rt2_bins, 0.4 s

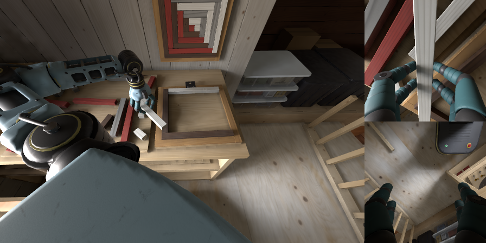R 310 -350 210, 0 0 -100, 0 100 0, 112, tips 19 -66 131, 19 66 131, -19 66 131, -19 -66 131. L 321 433 87, -1 0 -100, 99 -15 -1, 24, tips 18 19 130, 19 -21 130, -19 -21 131, -19 20 130. Base. Head 38 55. Camera 108 45 552, 45 35 -82, 61 -79 0

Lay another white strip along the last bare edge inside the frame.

0 128 128 128 128 128 128 0 128 128 128 128 128 128 128 128 128 128 128 128 182 72 128 128 128 92 234 128 128 128 128 128 128 128 128 128 128 128 128 128 128 128 128 128
